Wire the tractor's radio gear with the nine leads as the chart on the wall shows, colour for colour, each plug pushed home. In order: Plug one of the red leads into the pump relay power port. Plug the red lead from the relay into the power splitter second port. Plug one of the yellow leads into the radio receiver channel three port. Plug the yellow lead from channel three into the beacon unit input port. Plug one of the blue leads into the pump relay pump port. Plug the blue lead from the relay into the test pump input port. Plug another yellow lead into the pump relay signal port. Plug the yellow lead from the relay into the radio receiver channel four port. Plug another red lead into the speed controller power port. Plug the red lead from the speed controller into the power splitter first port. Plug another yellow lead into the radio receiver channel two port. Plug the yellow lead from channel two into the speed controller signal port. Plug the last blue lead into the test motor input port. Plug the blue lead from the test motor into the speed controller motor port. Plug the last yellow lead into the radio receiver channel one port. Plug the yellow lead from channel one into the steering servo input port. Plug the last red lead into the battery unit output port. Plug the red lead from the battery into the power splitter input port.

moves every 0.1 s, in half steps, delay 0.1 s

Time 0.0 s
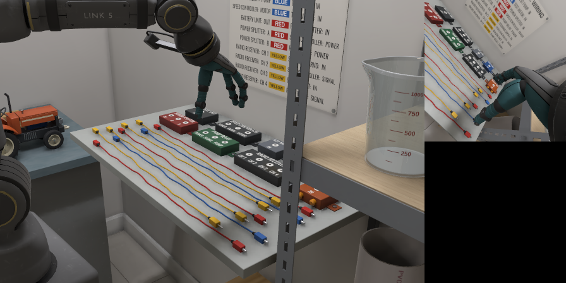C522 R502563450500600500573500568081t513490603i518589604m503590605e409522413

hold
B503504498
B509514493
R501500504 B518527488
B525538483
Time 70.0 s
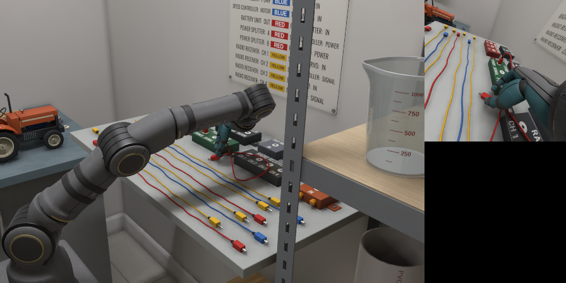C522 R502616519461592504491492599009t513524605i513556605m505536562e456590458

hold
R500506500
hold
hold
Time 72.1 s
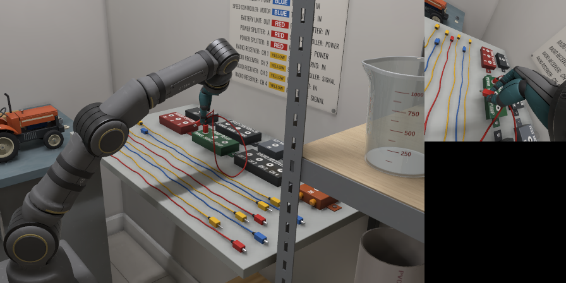C522 R489594532488599497502504600000t511530605i513549606m505537555e440577463

R434464567488516460500m500501498
R437476568487516461500
R439488571487516461500
R443496573487516461500
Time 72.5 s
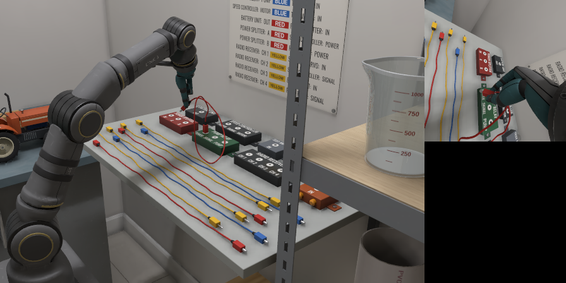C522 R479590544511599488513510599001t511530605i513549606m505538553e429572467

R448502577488516460500
R454506580488516460500
R469518585489516462500
R487532587489516462500
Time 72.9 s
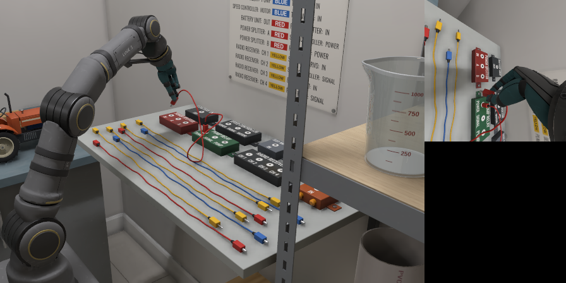C522 R471591557532592479525513596001t511530605i513549606m505538553e425573475

R509550583488516460500
R526564573488516460500
R534570559488516460500
R535568542489514464500
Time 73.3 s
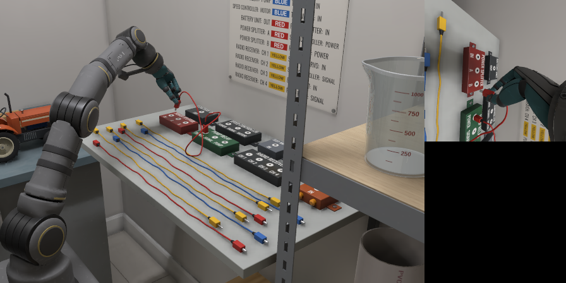C522 R474600570549581469538512592001t511530605i513549606m505538553e424581488

R525552524491510472500
R517536511495506482500
R507518503
hold
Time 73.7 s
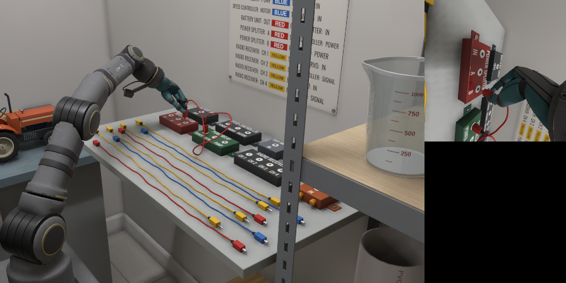C522 R478607573558573463544510589001t511530605i513549606m505538553e423583491

hold
hold
hold
hold
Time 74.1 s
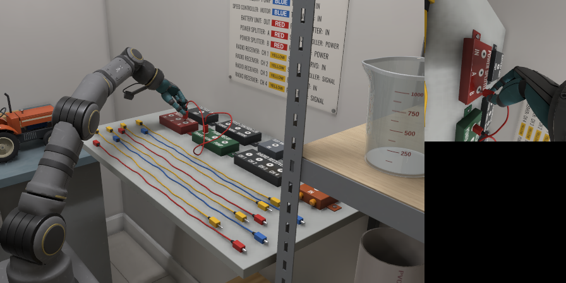C522 R478607573558572463544510589001t511530605i513549606m505538553e423583491

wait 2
R501500497504502495500
R501500497507502488500
R501500497511500483500
R499500496513500484500
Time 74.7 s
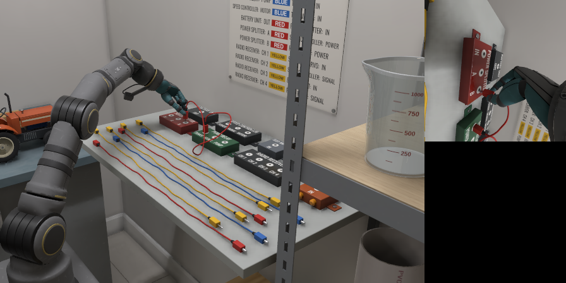C522 R478608573561571464545506589001t511530605i513549606m505538553e421581489

R499504496510500489500
R501506497
R500508500
R500510500
